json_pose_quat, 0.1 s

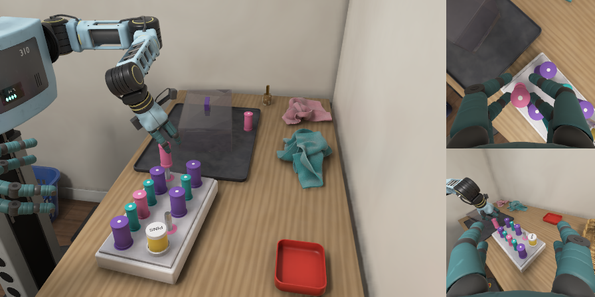R 426 -321 323, 60 76 -26, 74 -65 -17, 112, tips 19 -66 131, 19 66 131, -19 66 131, -19 -66 131. L 491 64 174, 28 31 -91, 74 -67 0, 25, tips 19 20 131, 19 -21 131, -19 -22 131, -19 21 131. Base. Camera 864 -713 682, -23 82 -53, 96 27 -1
{"right": {"position": [0.426, -0.321, 0.323], "rotation": [0.311, -0.741, -0.281, -0.524], "gripper": 0.112, "thumb": [0.019, -0.066, 0.131], "index": [0.019, 0.066, 0.131], "middle": [-0.019, 0.066, 0.131], "ring": [-0.019, -0.066, 0.131]}, "left": {"position": [0.491, 0.064, 0.174], "rotation": [0.089, -0.892, -0.396, -0.198], "gripper": 0.025, "thumb": [0.019, 0.020, 0.131], "index": [0.019, -0.021, 0.131], "middle": [-0.019, -0.022, 0.131], "ring": [-0.019, 0.021, 0.131]}, "base": [0.000, 0.000, 0.000]}

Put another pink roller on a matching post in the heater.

{"left": {"position": [0.491, 0.064, 0.170], "thumb": [0.019, 0.020, 0.130], "middle": [-0.019, -0.010, 0.128], "ring": [-0.019, 0.009, 0.127]}}
